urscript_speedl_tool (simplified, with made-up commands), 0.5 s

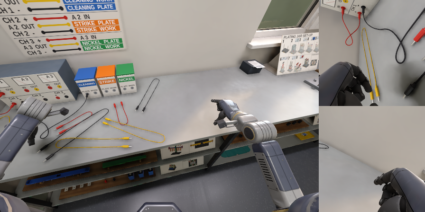R 276 475 422, -15 87 47, 0 -48 88, 72, tips 15 -12 123, 16 105 124, 6 44 74, -10 40 66, -21 39 60. L -560 493 264, -30 84 -46, 83 0 -55, 10, tips 18 -29 106, 18 -65 108, 7 -43 74, -10 -40 66, -21 -39 60. Base. Head 0 46. Camera 583, 0 72 70, 100 0 0

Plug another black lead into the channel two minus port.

right: speedl(in_tool([0.000, 0.000, 0.000, 0.00, 0.00, 0.00]), a=5)
right: rq_move(66)
right: set_thumb([0.000, 0.000, 0.000])
right: set_index([0.000, 0.000, 0.000])
right: set_middle([0.000, 0.000, 0.000])
right: set_ring([0.000, 0.000, 0.000])
right: set_little([0.000, 0.000, 0.000])
left: speedl(in_tool([0.031, 0.001, 0.072, -0.01, 0.00, -0.01]), a=5)
left: rq_move(228)
left: set_thumb([0.000, 0.000, 0.000])
left: set_index([0.000, 0.000, 0.000])
left: set_middle([0.000, 0.000, 0.000])
left: set_ring([0.000, 0.000, 0.000])
left: set_little([0.000, 0.000, 0.000])
set_base([0.000, 0.000, 0.000])
set_head([0.00, 0.00])
